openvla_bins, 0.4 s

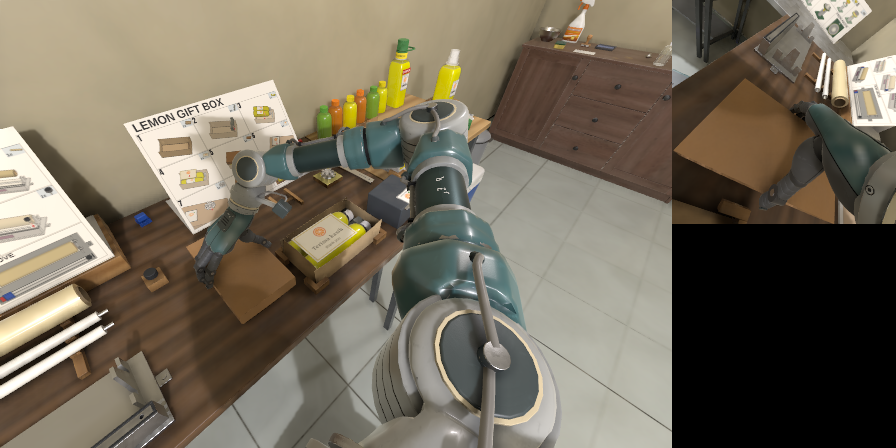R -213 89 619, 2 69 72, -72 51 -47, 96, tips 15 -27 115, 21 121 115, 4 121 116, -12 121 113, -28 112 97. Base. Head -56 45. Camera 564, 0 -70 -71

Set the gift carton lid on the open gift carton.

163 86 110 128 177 178 255 127 128 128 128 128 128 128 128 128 129 127 128 128 128 128 128 128 128 128 128
